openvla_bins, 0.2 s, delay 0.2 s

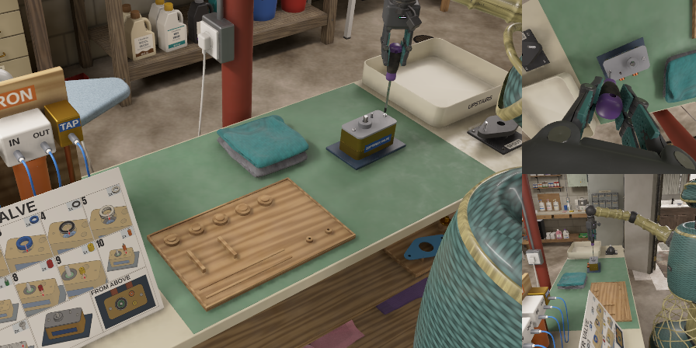R 338 -302 1705, -1 77 64, -100 -2 0, 31. Base. Camera 1043, 3 -80 -60

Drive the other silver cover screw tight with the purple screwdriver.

128 131 130 126 128 128 50 128 128 128
